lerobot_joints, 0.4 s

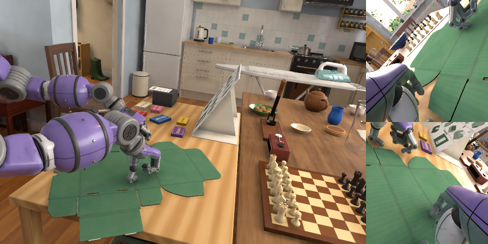R joints 69 15 -48 66 42 -54 -2, 615 -41 779, -1 0 -100, 82 57 0, 29, tips 16 17 107, 16 77 107, 6 43 75, -10 40 66. L joints 56 23 -26 72 40 -46 -24, 639 188 781, 23 6 -97, -83 54 -17, 29, tips 15 -17 107, 16 -77 108, 6 -44 75, -10 -40 66. Torso joints 437. Base. Camera 472 -699 1230, 33 87 -36, 94 -32 11
{"right_j1.pos": 69.0, "right_j2.pos": 15.5, "right_j3.pos": -47.9, "right_j4.pos": 66.2, "right_j5.pos": 41.5, "right_j6.pos": -53.9, "right_j7.pos": -2.0, "right_grip.pos": 30, "right_thumb_x.pos": 15.6, "right_thumb_y.pos": 16.6, "right_thumb_z.pos": 106.6, "right_index_x.pos": 16.1, "right_index_y.pos": 77.0, "right_index_z.pos": 107.1, "right_middle_x.pos": 6.2, "right_middle_y.pos": 43.3, "right_middle_z.pos": 74.5, "right_ring_x.pos": -9.8, "right_ring_y.pos": 40.0, "right_ring_z.pos": 66.1, "left_j1.pos": 55.8, "left_j2.pos": 23.5, "left_j3.pos": -25.5, "left_j4.pos": 72.5, "left_j5.pos": 39.5, "left_j6.pos": -46.3, "left_j7.pos": -23.6, "left_grip.pos": 30, "left_thumb_x.pos": 14.9, "left_thumb_y.pos": -16.7, "left_thumb_z.pos": 106.7, "left_index_x.pos": 16.0, "left_index_y.pos": -77.2, "left_index_z.pos": 107.5, "left_middle_x.pos": 6.3, "left_middle_y.pos": -43.6, "left_middle_z.pos": 74.7, "left_ring_x.pos": -10.1, "left_ring_y.pos": -40.3, "left_ring_z.pos": 66.4, "t1.pos": 436.6, "forward.pos": 0.0, "left.pos": 0.0, "turn_left.pos": 0.0}

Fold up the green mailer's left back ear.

{"right_j1.pos": 68.8, "right_j2.pos": 14.8, "right_j3.pos": -48.1, "right_j4.pos": 64.9, "right_j5.pos": 41.3, "right_j6.pos": -53.1, "right_j7.pos": -2.3, "right_grip.pos": 30, "right_thumb_x.pos": 15.7, "right_thumb_y.pos": 16.4, "right_thumb_z.pos": 106.7, "right_index_x.pos": 16.0, "right_index_y.pos": 77.4, "right_index_z.pos": 107.3, "right_middle_x.pos": 6.4, "right_middle_y.pos": 43.3, "right_middle_z.pos": 74.9, "right_ring_x.pos": -9.7, "right_ring_y.pos": 40.1, "right_ring_z.pos": 66.5, "left_j1.pos": 55.9, "left_j2.pos": 22.4, "left_j3.pos": -25.9, "left_j4.pos": 72.5, "left_j5.pos": 38.0, "left_j6.pos": -46.3, "left_j7.pos": -22.4, "left_grip.pos": 30, "left_thumb_x.pos": 17.1, "left_thumb_y.pos": -15.8, "left_thumb_z.pos": 106.8, "left_index_x.pos": 16.0, "left_index_y.pos": -77.2, "left_index_z.pos": 107.5, "left_middle_x.pos": 5.8, "left_middle_y.pos": -43.3, "left_middle_z.pos": 74.3, "left_ring_x.pos": -10.1, "left_ring_y.pos": -41.0, "left_ring_z.pos": 65.9, "t1.pos": 436.1, "forward.pos": 0.0, "left.pos": 0.2, "turn_left.pos": 0.0}
